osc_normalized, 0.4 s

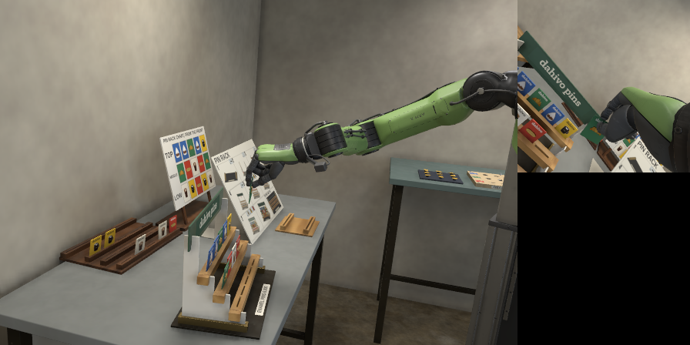R 454 -589 256, 1 -50 -87, 57 -71 41, 0, tips 20 48 121, 21 60 125, 5 35 76, -9 33 67. Base. Camera 1329 106 552, -77 -60 -23, -63 78 7

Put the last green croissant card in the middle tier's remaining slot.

[0.002, -0.002, -0.037, 0.000, 0.000, 0.000, 1.00, 0.000, 0.000, 0.000, 0.000, 0.000, 0.000, 0.000, 0.000, 0.000, 0.000, 0.000, 0.000, -0.001, 0.000, -0.002]
